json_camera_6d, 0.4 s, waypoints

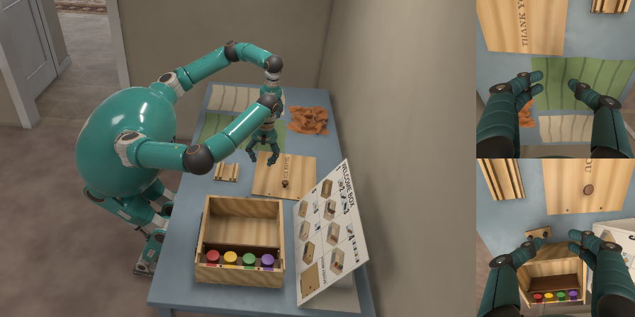R 88 4 1414, -4 78 63, 99 13 -10, 39, tips 0 -29 145, 12 27 146, -12 27 147. L 129 -188 1648, -4 77 64, -99 -12 8, 38, tips 0 28 146, 12 -27 147, -12 -27 147. Base. Camera 1090, 4 -77 -63
{"right": {"position": [0.088, 0.004, 1.414], "rotation": [0.155, -0.616, 0.773, 0.987, 0.128, -0.095], "gripper": 0.039, "thumb": [0.000, -0.029, 0.145], "index": [0.012, 0.027, 0.146], "middle": [-0.012, 0.027, 0.147]}, "left": {"position": [0.129, -0.188, 1.648], "rotation": [-0.136, 0.628, -0.766, -0.990, -0.121, 0.076], "gripper": 0.038, "thumb": [0.000, 0.028, 0.146], "index": [0.012, -0.027, 0.147], "middle": [-0.012, -0.027, 0.147]}, "base": [0.000, 0.000, 0.000]}

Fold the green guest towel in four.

{"right": {"position": [0.087, 0.003, 1.414], "rotation": [0.154, -0.615, 0.773, 0.987, 0.128, -0.096], "gripper": 0.039, "thumb": [0.000, -0.030, 0.145], "index": [0.012, 0.027, 0.146], "middle": [-0.012, 0.027, 0.146]}, "left": {"position": [0.129, -0.188, 1.648], "rotation": [-0.134, 0.628, -0.766, -0.990, -0.118, 0.076], "gripper": 0.039, "thumb": [0.000, 0.028, 0.146], "index": [0.012, -0.027, 0.147], "middle": [-0.012, -0.027, 0.147]}, "base": [-0.016, 0.069, 0.001]}
